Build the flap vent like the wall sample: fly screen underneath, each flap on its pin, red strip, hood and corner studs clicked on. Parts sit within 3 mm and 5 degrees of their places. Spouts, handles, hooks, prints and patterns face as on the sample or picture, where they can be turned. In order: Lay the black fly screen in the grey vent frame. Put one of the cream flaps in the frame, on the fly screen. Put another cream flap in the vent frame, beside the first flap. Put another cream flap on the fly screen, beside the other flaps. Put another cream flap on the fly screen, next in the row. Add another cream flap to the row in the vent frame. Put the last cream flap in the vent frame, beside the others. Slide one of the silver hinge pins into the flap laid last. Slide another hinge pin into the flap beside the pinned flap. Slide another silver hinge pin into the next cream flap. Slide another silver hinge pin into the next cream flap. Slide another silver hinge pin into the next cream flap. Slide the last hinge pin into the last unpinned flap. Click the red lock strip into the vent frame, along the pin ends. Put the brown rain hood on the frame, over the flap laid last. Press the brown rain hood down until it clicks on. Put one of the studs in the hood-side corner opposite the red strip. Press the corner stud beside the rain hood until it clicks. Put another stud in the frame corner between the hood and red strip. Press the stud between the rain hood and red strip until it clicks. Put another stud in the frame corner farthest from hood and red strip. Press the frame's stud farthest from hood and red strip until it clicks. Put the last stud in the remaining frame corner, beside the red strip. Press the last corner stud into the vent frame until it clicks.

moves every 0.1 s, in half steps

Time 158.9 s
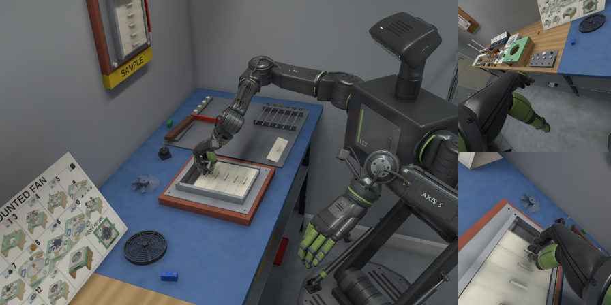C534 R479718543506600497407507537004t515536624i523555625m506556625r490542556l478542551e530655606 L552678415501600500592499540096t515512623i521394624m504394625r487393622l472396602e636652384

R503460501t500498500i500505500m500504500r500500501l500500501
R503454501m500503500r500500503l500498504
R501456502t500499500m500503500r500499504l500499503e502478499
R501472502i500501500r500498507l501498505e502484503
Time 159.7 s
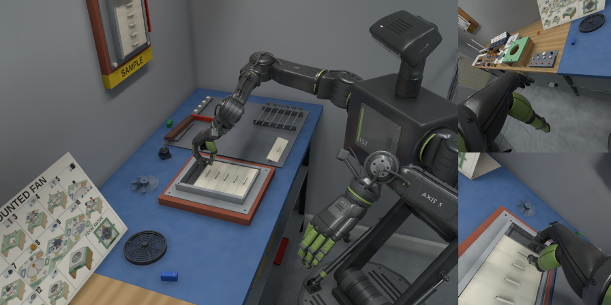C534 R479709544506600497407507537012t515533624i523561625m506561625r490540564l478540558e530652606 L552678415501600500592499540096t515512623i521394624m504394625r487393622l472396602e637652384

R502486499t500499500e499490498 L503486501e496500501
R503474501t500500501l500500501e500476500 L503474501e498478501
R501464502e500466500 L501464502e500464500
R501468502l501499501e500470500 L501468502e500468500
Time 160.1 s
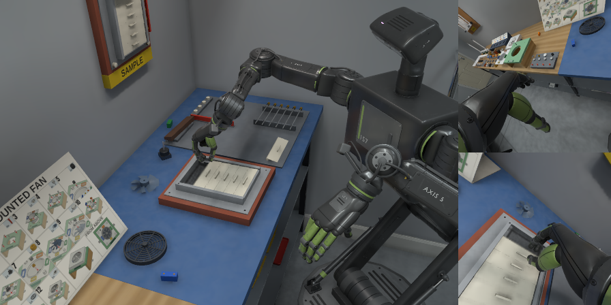C534 R480704543506600497407507537013t515533624i523561625m507561625r490540566l478540559e530647606 L552673415501600500592499540096t515512623i521394624m504394625r487393622l472396602e636648384

R501484502e500484500 L501484502e500484500
hold
hold
hold
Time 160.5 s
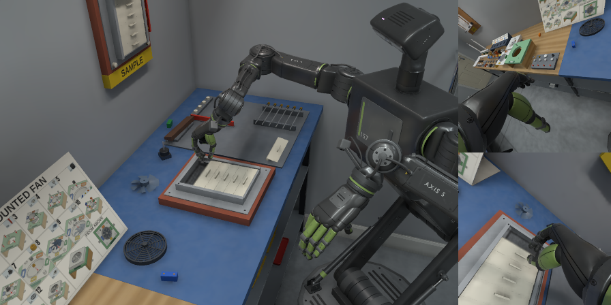C534 R479702543506600497407507537013t515533625i523561625m507561625r490540566l479539559e530645606 L552672415501600500592499540096t515512623i521394624m504394625r487393622l472396602e636646384

hold
B495504498
B486513494
B475524489
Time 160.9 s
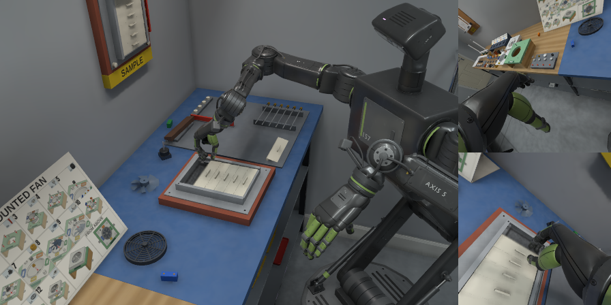C534 R483703544507600497408507538013t515533625i523561625m507561625r490540566l479539559e534645606 L554672415501600500592499539096t515512623i521394624m504394625r487393622l472396602e638646383

B466533485
R513488494 L514496493 B460538482
B459540482
B462538483
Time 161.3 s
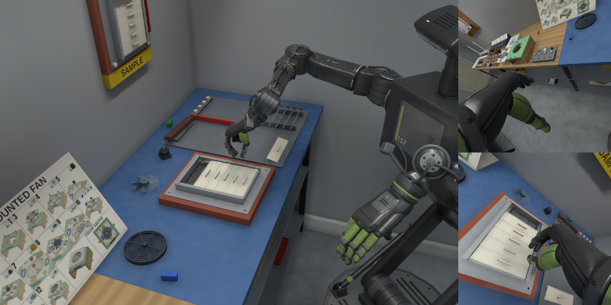C534 R510701542505600497410506543013t515533625i523561625m507561625r490540566l479539559e560645603 L574671410500600500594500534096t515512623i521394624m504394625r487393622l472396602e653646374

B468532485
B476523489
B487512494
hold
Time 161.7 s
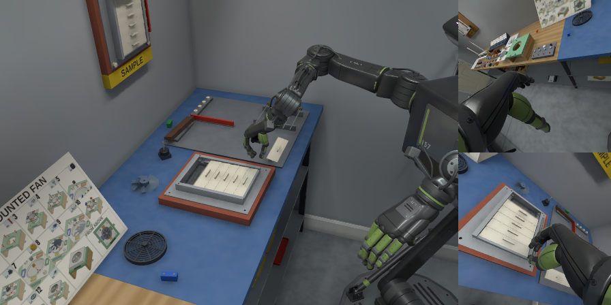C534 R522701541505600497411506546013t515533625i523561625m507561625r490540566l479539559e577645599 L583671407500600500595500531096t515512623i521394624m504394625r487393622l472396602e662646368

hold
hold
hold
hold
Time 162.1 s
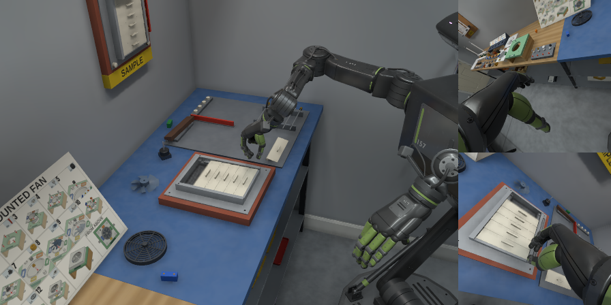C534 R520702542506600497411507545013t515533625i523561625m507561625r490540566l479539559e577645600 L580672408501600500595499531096t515512623i521394624m504394625r487393622l472396602e661646368

hold
hold
hold
hold
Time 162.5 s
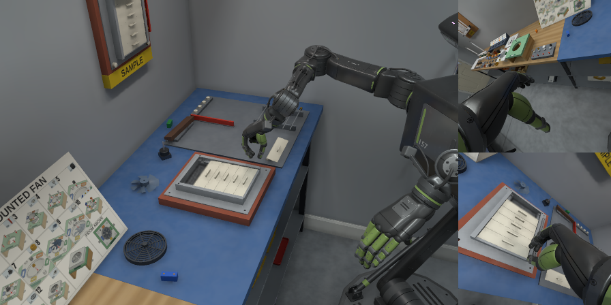C534 R521702542506600497411507545013t515533625i523561625m507561625r490540566l479539559e577645600 L581671407501600500595499532096t515512623i521394624m504394625r487393622l472396602e662646368

hold
R510500515501500502500
R521504532502498506500
R532512556504496509500
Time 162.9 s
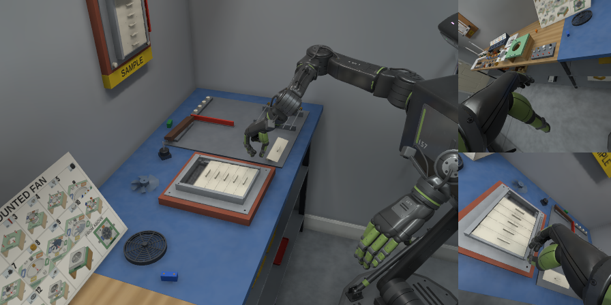C534 R523703546503600498411503545013t515533625i523561625m507561625r490540566l479539559e580646603 L581672407501600500595499531096t515512623i521394624m504394625r487393622l472396602e662646368

R539518575505496511500
R545520583505496511500
R547522586506496513500
R548522588506494513500
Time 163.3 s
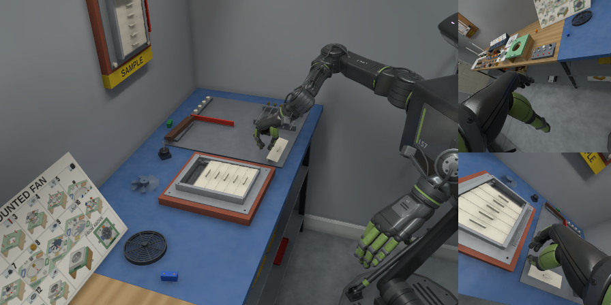C534 R532708565493600502409493542013t515533625i523561625m507561625r490540566l479539559e596650617 L581671407501600500595499532096t515512623i521394624m504394625r487393622l472396602e662646368

R547520586506494513500
R547522586506496513500
R547524586506496513500
R544526579505496511500e610512526
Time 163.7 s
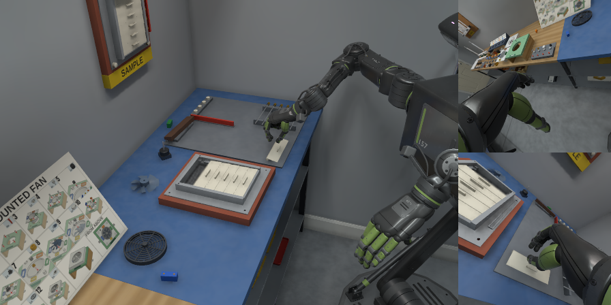C534 R541713584484598506409483538013t515533625i523561625m507561625r490540566l479539559e620654627 L581671407501600500595499531096t515512623i521394624m504394625r487393622l472396602e662646368

R539530568505496508500
R526532547504496507500
R515530526502498503500
R505518508
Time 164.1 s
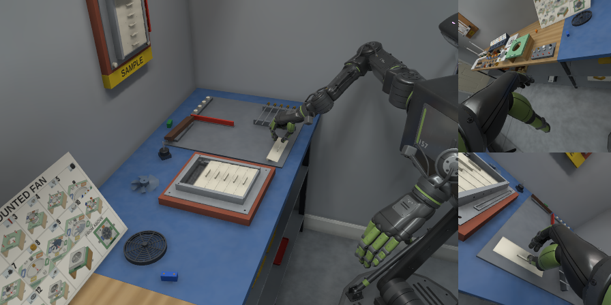C534 R546719593480598508409478535013t515533625i523561625m507561625r490540566l479539559e633655629 L581671408501600500595499532096t515512623i521394624m504394625r487393622l472396602e662646368

R501506502
hold
hold
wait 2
R498498497501500502500
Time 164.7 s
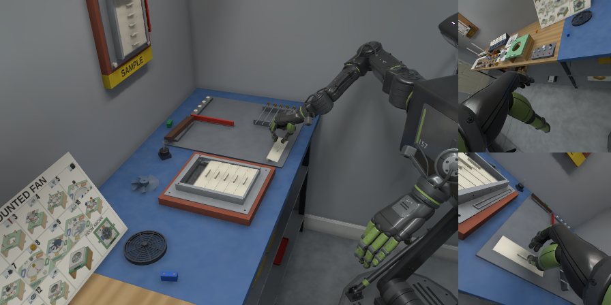C534 R546720593480598508409478536013t515533625i523561625m507561625r490540566l479539559e633655630 L581671407501600500595499532096t515512623i521394624m504394625r487393622l472396602e662646368

hold
hold
hold
R502508496
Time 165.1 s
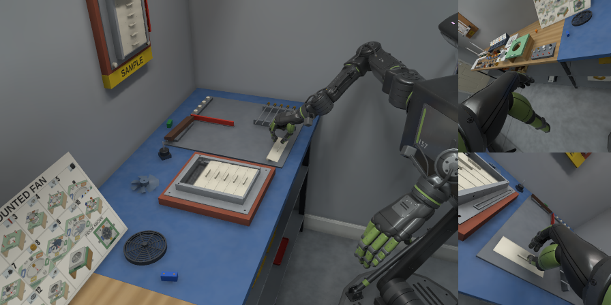C534 R546720593479597508409478535013t515533625i523561625m507561625r490540566l479539559e633655629 L581671407501600500595499532096t515512623i521394624m504394625r487393622l472396602e662646368

R503520493
R501528494
R501530497500502500500
R500524500
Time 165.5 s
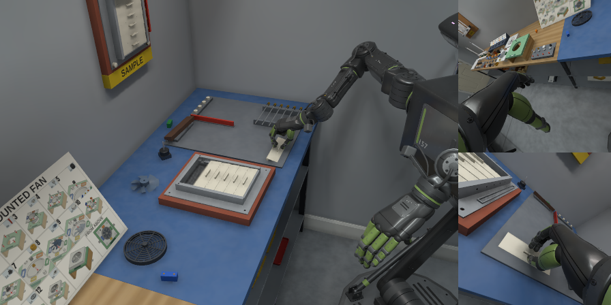C534 R546727592479597509410477536013t515533625i523561625m507561625r490540566l479539559e629654629 L581671407501600500595499532096t515512623i521394624m504394625r487393622l472396602e662646368

R500514500
R499506498
R500502500
hold
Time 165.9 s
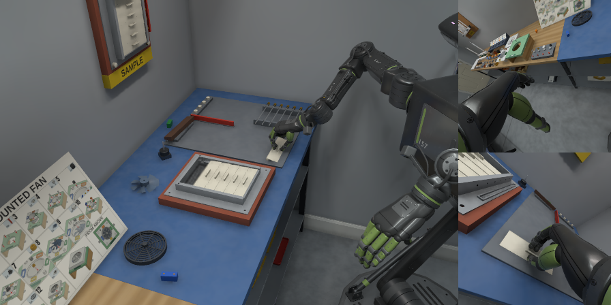C534 R546728592479597508410478536013t515533625i523561625m507561625r490540566l479539559e627654629 L581671407501600500595499532096t515512623i521394624m504394625r487393622l472396602e662646368

R500500500
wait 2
Rt501505500i500496500m500496500
hold
Rt500505500i500496500m500496500
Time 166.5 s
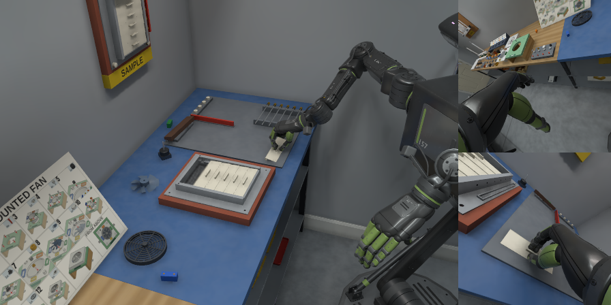C534 R546729592479597508410478536006t515537625i523558625m507558625r490540566l479539559e627654629 L581671407501600500595499532096t515512623i521394624m504394625r487393622l472396602e662646368

R502498499t500505500i500495500m500496500
Rt500505500i500495500m500495500
Rt500502499i500499500m499499500
Rt501507497i499498498m499498498r500500499l500500499
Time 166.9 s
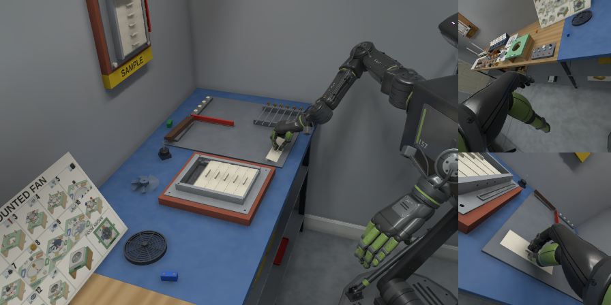C534 R546728592479597509410477536002t515539625i524556626m506556626r490540566l479539559e627654629 L581671407501600500595499532096t515512623i521394624m504394625r487393622l472396602e662646368

Rt501513495i499495497m499496497r500500497l500500497
R500496500t501514495m500494497l501500497
R500478500i499494498r500500497
R498458497r500500497l501501497
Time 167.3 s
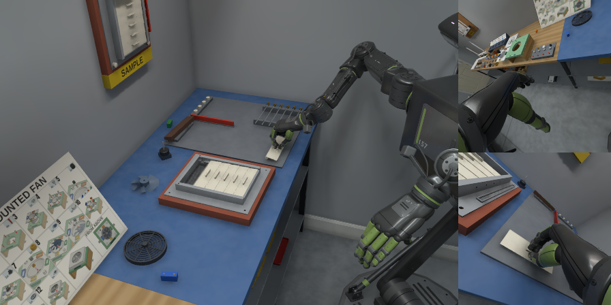C534 R546726592479597509410478536000t515541624i524556625m507555625r490540562l479539556e628654629 L581671408501600500595499532096t515512623i521394624m504394625r487393622l472396602e662646368

R482438488499500498500i498494498
R463426476499500496500r500500497l500500498
R439442461499500491500r500500497l500500498
R417466449498500489500
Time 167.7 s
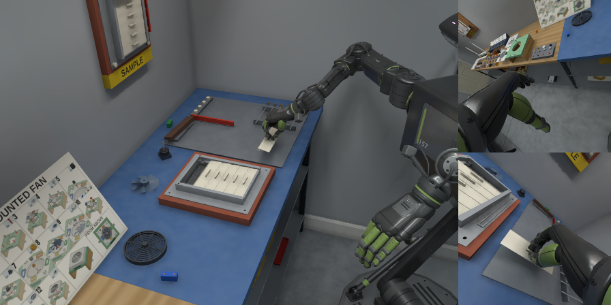C534 R536713586484598507409482536000t515541624i523556625m507555625r491540559l479540553e622654628 L582671408501600500595500532096t515512623i521394624m504394625r487393622l472396602e662646368

R405480442498500489500
R407482441498500489500r499501498l500501499
R410482442500500488500e393480446 Le500502500
R410482442500500488500e399476437
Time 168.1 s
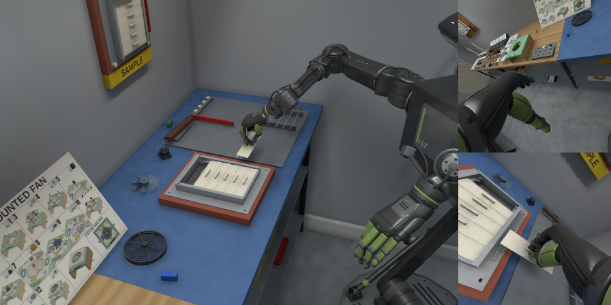C534 R515710573493600506407491537000t515541624i523556625m507555625r490541557l479541552e598651618 L581671407501600500595499532096t515512623i521394624m504394625r487393622l472396602e662646368

R408482443499500491500r500501499l500501499e406478430
R409484445499500491500e416486426
R409482445499500491500e419488417
R411484444498500489500m499494497r500502499e427486409
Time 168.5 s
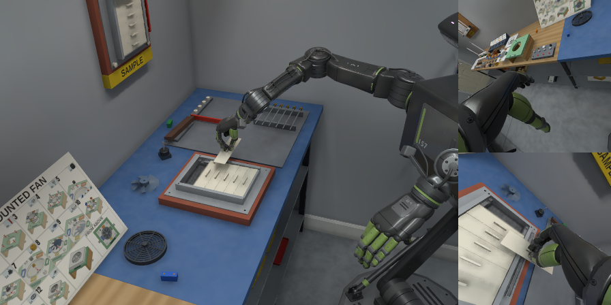C534 R495707561502600505407500537000t515541624i523556625m507555625r490542556l478542551e578647601 L581671407501600500595499531096t515512623i521394624m504394625r487393622l472396602e662646368

R409484445498500489500
R410486446499500491500
R422496453498500494500
R434506462498500494500
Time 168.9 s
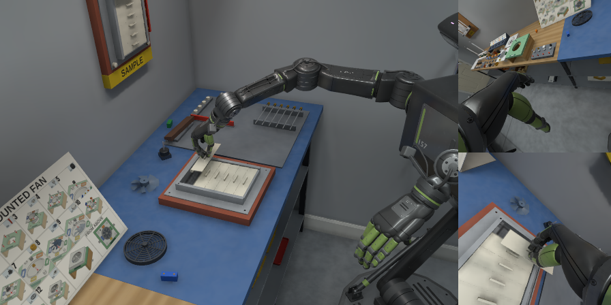C534 R477706549510599503407508536000t515541624i523556625m506555625r490543556l478542551e565647578 L581672407501600500595499532096t515512623i521394624m504394625r487393622l472396602e662646368

R451518472499502496500
R471530485
R488528496500500500500
R498514501
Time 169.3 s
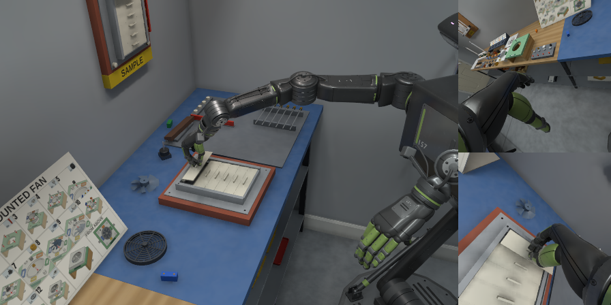C534 R471711545512599503407511536000t515541624i523556625m506555625r490543556l478542551e561653563 L581672407501600500595499532096t515512623i521394624m504394625r487393622l472396602e662646368

R502502503
hold
hold
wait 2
R504498502
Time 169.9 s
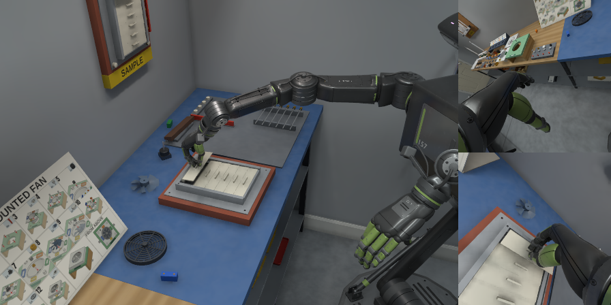C534 R471711545512599503407510537000t515541624i523556625m506555625r490543556l478542551e560653563 L581671407501600500595499532096t515512623i521394624m504394625r487393622l472396602e662646368

hold
R504496502
hold
hold
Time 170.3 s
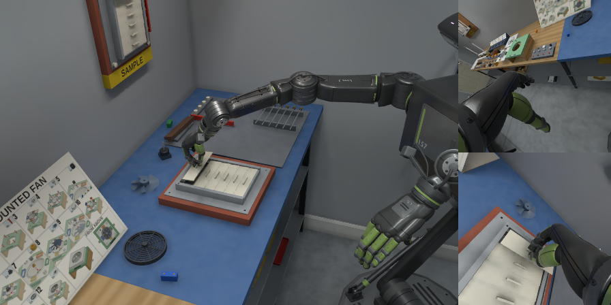C534 R471711546512599503407510537000t515541624i523556625m506555625r490543556l478542551e561653563 L581671407501600500595499532096t515512623i521394624m504394625r487393622l472396602e662646368

R504504502498498501500
R506508501498496501500
R504510499
R502506496500498500500
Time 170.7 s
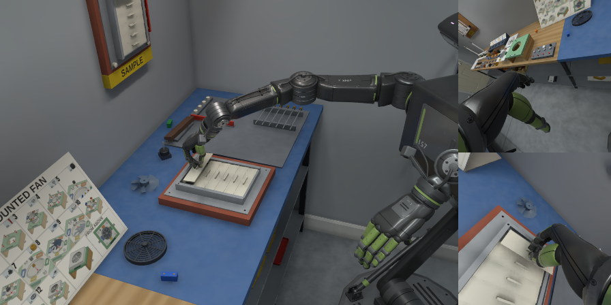C534 R472713546511599502407510535000t515541624i523556625m506555625r490543556l478542551e561654565 L581671407501600500595499531096t515512623i521394624m504394625r487393622l472396602e662646368

R501504494
R501504494
R501506497498500501500
R501506502497500502500
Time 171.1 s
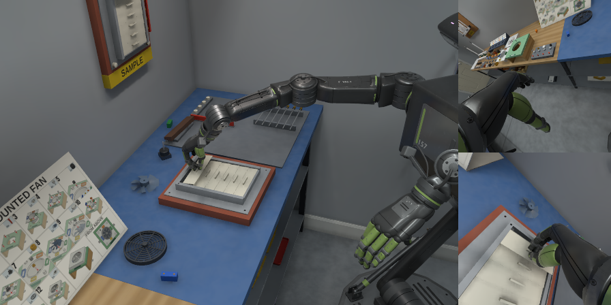C534 R471715545512599502407510534000t515541624i523556625m506555625r490543556l478542551e561655563 L581672407501600500595499532096t515512623i521394624m504394625r487393622l472396602e662646368

R503506505495500503500t500512495
R505508504493500504500
R505508504493500504500
R505506504495500503500
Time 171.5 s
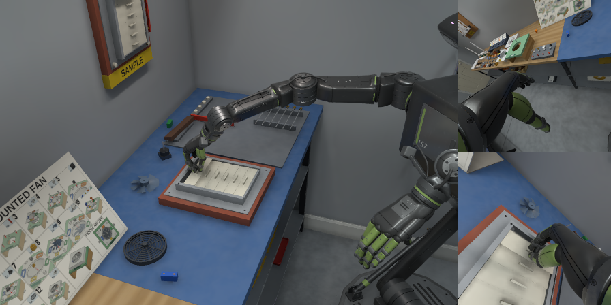C534 R471717545509600498406509534000t514541624i523555625m506555625r490543556l478542551e561656567 L581671407501600500595499531096t515512623i521394624m504394625r487393622l472396602e662646368

R504506502498500504500
hold
hold
R503500501
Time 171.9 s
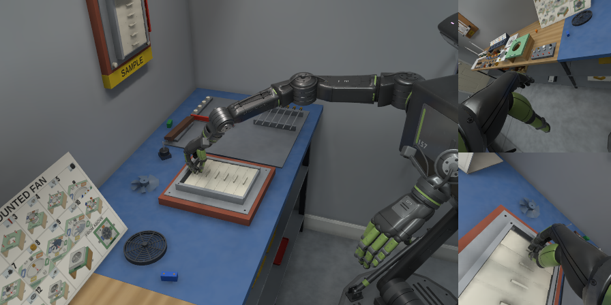C534 R472718545507600497406508534000t514541624i523555625m506555625r490543556l478542551e562656569 L581671407501600500595499532096t515512623i521394624m504394625r487393622l472396602e662646368

hold
hold
hold
Rt500509497i500495498m500496498
R503498501498500501500t500503499i500498499m500499499
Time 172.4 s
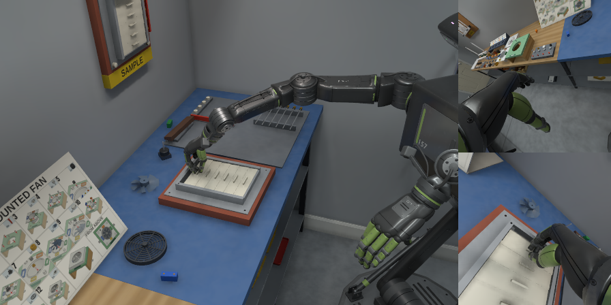C534 R472718545507600497406508534000t514540624i523555625m506555624r490543556l478542551e562656569 L581671407501600500595499532096t515512623i521394624m504394625r487393622l472396602e662646368

Rt500499500i500501500m500501500
R503494501500500500500t500497500i500504500m500503500
R503478501t500496500i500505500m500505500
R503460501e498476501
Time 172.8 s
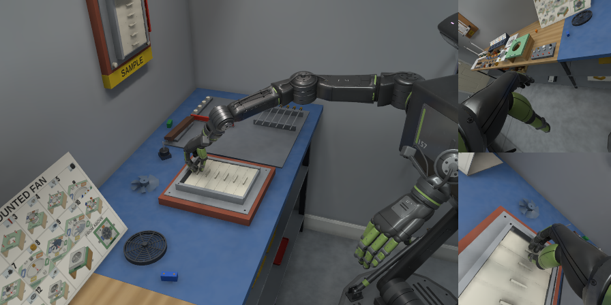C534 R472716545507600496406508534007t514537624i523560625m506559624r490543556l478542551e562656570 L581672407501600500595499532096t515512623i521394624m504394625r487393622l472396602e662646368

R501452502t500496500i500501500m500502500r500499502l500499502
R501454502i500501500r500498506l501497503
R503470501m500501501r500499504l501498505
Rt501498501r500497504l500499503
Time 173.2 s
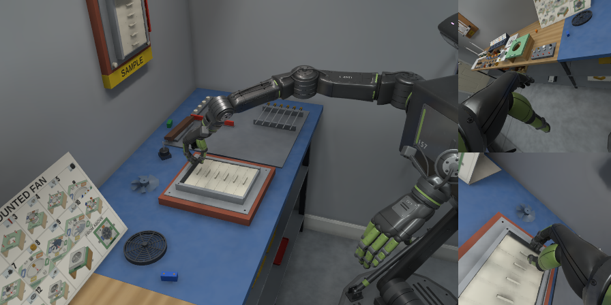C534 R472708545507600496406508534012t514534624i523561625m506560625r490541560l479539554e562651570 L581671407501600500595499532096t515512623i521394624m504394625r487393622l472396602e662647368

Rr500498504l500500502
Rt501499500l500500502
Ri500500501
Rt500495501i500507502m500497497r500501501l500500502
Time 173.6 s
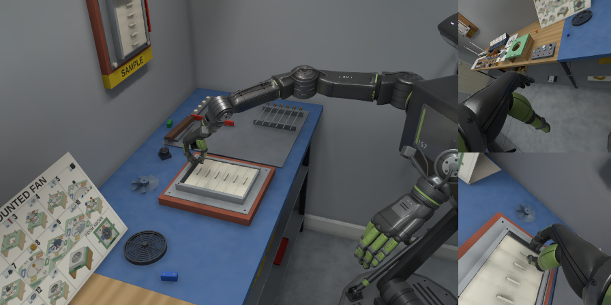C534 R472708545507600496406508534014t515532624i523562626m506561625r490539564l478539557e562651570 L581671407501600500595499532096t515512623i521394624m504394625r487393622l472396602e662647368

Rt499482502i498521503m499486485
Rt500467501i498535501m499482468r500501501l501500502
Rt500463498i495535497m500489460r500500502
Rt501472496i494523495m501497470
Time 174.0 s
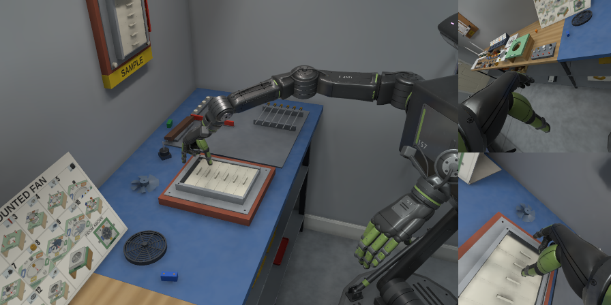C534 R472708545507600496406508534060t515497625i520600626m505543586r490540566l479539559e562651570 L581671407501600500595499531096t515512623i521394624m504394625r487393622l472396602e662647368

Ri494510497m501500485
Rm500499494
Rm500500495
hold
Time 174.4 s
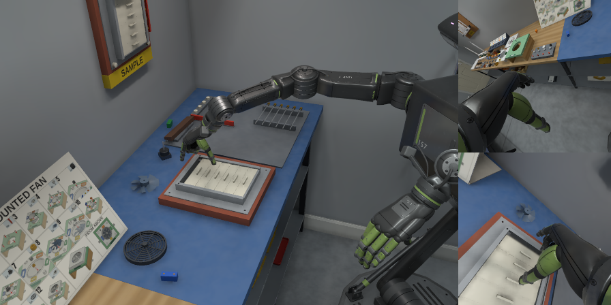C534 R472708545507600496406508534072t515488623i515605624m506544575r490540566l479539559e562651570 L581671407501600500595499532096t515512623i521394624m504394625r487393622l472396602e662647368

hold
hold
hold
R514498515t500509502i500492502
R529500529501500502500t500518502i500483502
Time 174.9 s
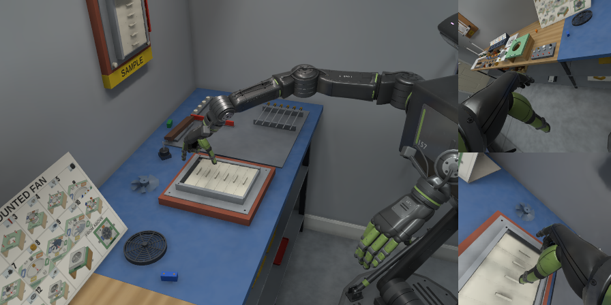C534 R473709547507600497406507534065t516492624i515600625m506544574r490540566l479539559e563651572 L581672407501600500595499532096t515512623i521394624m504394625r487393622l472396602e662647368

R544500550
R556500564501500502500t500512500i500489500
R565500574499502503500t500511500i500490500
R569502577499502503500t500513500i500490500e557492592
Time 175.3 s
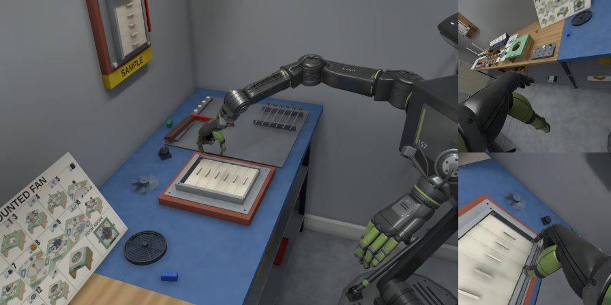C534 R485709562504600497406505535038t516510625i515583626m506544574r490540566l479539559e571650591 L581671407501600500595499531096t515512623i521394624m504394625r487393622l472396602e662647368

R569502577501500502500t500512500i500490500
R570502574501500502500t500510500i500488500
R571502576501500502500t500508500i500487500
R569502577502500503500t499509500i500487500
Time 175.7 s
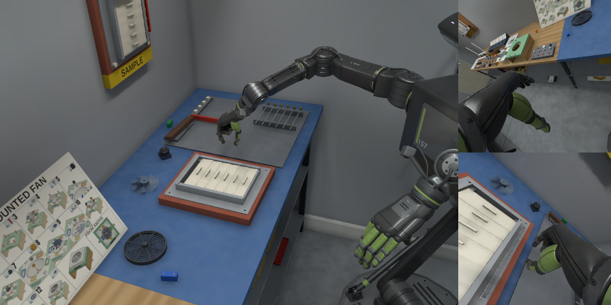C534 R500710579502600498406502535018t515523625i515569626m506544574r490540566l479539559e586650609 L581671407501600500595499532096t515512623i521394624m504394625r487393622l472396602e662646368

R569502577t500510500i500493500
R569502577501500502500t500502499i500495499
R569502577501500502500t500506498i501491497m500500499r500500498l500500499
R571502576501502502500t500501499i500496499m500500501r499500500l499500500
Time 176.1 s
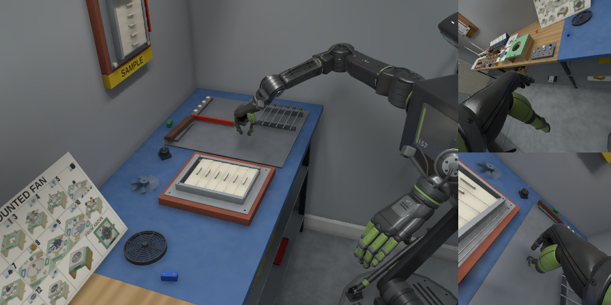C534 R515711596500600499406500535006t515530624i516559624m506544574r490540565l479539559e604652622 L581671408501600500595499532096t515512623i521394624m504394625r487393622l472396602e662646368

R571502576501502502500t501507499i501494499m500500499r500500499l500500499
R569502577502500503500t501510498i501492498m500500497r500500497l500500497e591514526
R569502577t501512497i502490496l501501497e594518523
R570502574501500502500t499497502i499507502m500500502r500500502l500500502
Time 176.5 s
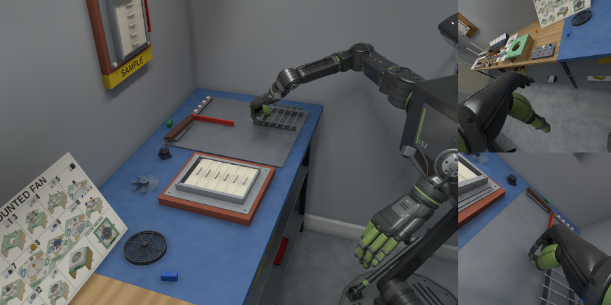C534 R530712613498600500407498536000t516539622i517551622m506544571r490540563l479540556e624655628 L581671408501600500595499531096t515512623i521394624m504394625r487393622l472396602e661647368

R570502574501500502500m500500502r500500502l500500502
R569504577502500503500t499493502m500500502r500500502
R569502577m500500501r500500501l500500501e585510499
R568502575501502502500
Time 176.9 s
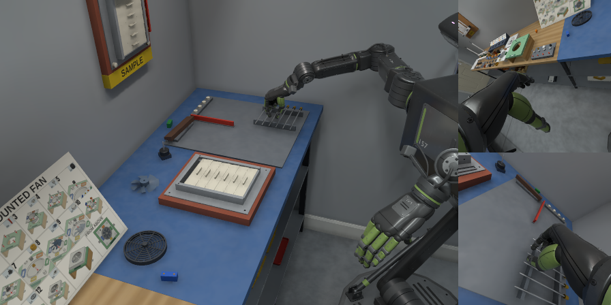C534 R545713630496600501407495536006t515532624i516561626m506544574r490540566l478539559e643656630 L581671408501600500595499531096t515512623i521394624m504394625r487393622l472396602e661646368

R568502575502502503500
R568502575
R568502575501500502500e565502486
R568502575501500502500e555506486
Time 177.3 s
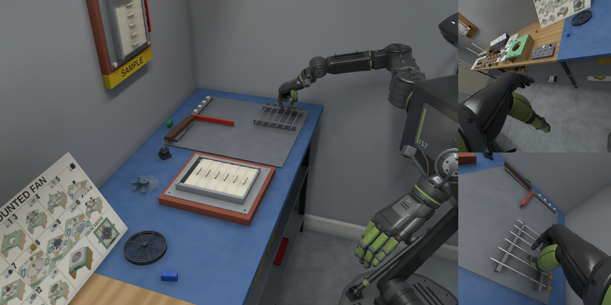C534 R560714647494600502407493536006t515532624i516561626m506544574r490540566l478539560e658657627 L581671408501600500595499532096t515512623i521394624m504394625r487393622l472396602e661647368

R568504575502502503500e550508484
R566504576
R563510571501500502500
R557516561501500502500
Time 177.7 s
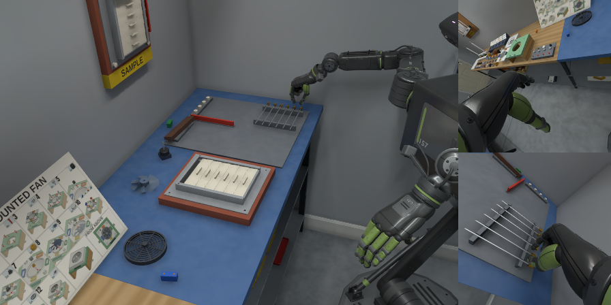C534 R574716663492600503407491537006t515532624i516561626m506544574r490540566l478539560e668658624 L581671408501600500595500532096t515512623i521394624m504394625r487393622l472396602e662646368

R539522541501500502500
R520524523501500502500
R507514507
R501502502
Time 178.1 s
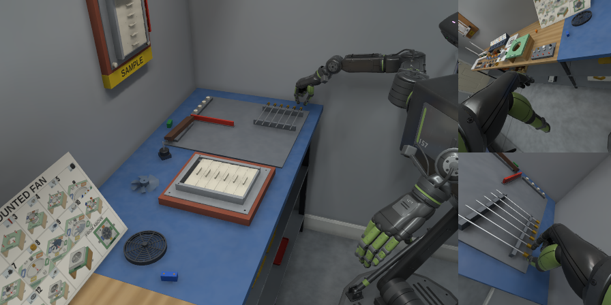C534 R578721668490599503408490537006t515532624i516561626m506544574r490540566l478539560e670661623 L581671408501600500595500532096t515512623i521394624m504394625r487393622l472396602e662646368

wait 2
R501498497
hold
R499498496
R497498495
hold
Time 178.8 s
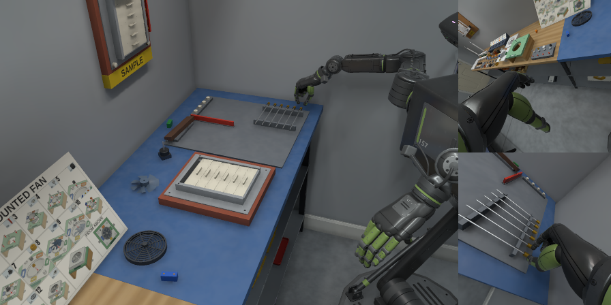C534 R578721668491599503408490537006t515532624i516561626m506544574r490540566l478539560e670661623 L581671408501600500595500532096t515512623i521394624m504394625r487393622l472396602e662646368

hold
hold
R499508498
R499518498
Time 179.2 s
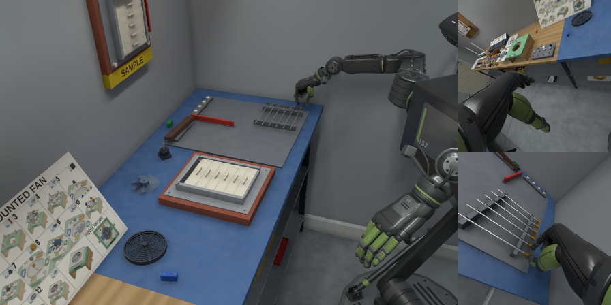C534 R578722667491600503408490537006t515532624i516561626m506544574r490540566l478539560e670661623 L581671408501600500595500532096t515512623i521394624m504394625r487393622l472396602e662646368

R499522498
R499520498
R499516498
R499510498
